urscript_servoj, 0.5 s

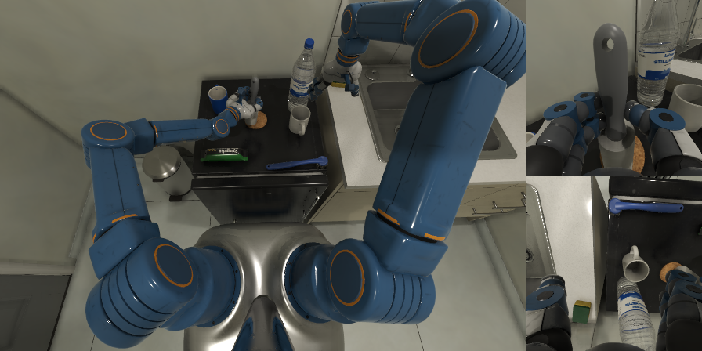R joints 7 46 4 75 -26 60 -81, 575 -246 266, 0 0 -100, 0 100 0, 115, tips 0 -72 116, 15 70 117, -15 70 117. L joints 35 84 41 89 -43 -29 42, 663 20 157, 81 -54 -22, -57 -82 -7, 17, tips 0 21 115, 15 -20 117, -15 -19 117. Torso joints 341. Camera 41 -2 802, 41 -1 -91, -3 -100 0
servoj([0.1219, 0.7994, 0.0618, 1.3076, -0.4560, 1.0543, -1.4187]) # right
rq_move(0) # right
set_thumb([0.000, -0.072, 0.116]) # right
set_index([0.015, 0.070, 0.117]) # right
set_middle([-0.015, 0.070, 0.117]) # right
servoj([0.6049, 1.4704, 0.7202, 1.5510, -0.7449, -0.5104, 0.7293]) # left
rq_move(216) # left
set_thumb([0.000, 0.021, 0.115]) # left
set_index([0.015, -0.020, 0.117]) # left
set_middle([-0.015, -0.019, 0.117]) # left
set_torso([0.341])

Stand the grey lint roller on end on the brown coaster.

servoj([0.6352, 1.5961, 0.7883, 1.4927, -0.8636, -0.6155, 0.7881]) # left
rq_move(249) # left
set_thumb([0.000, 0.000, 0.101]) # left
set_index([0.015, -0.001, 0.106]) # left
set_middle([-0.015, -0.001, 0.106]) # left
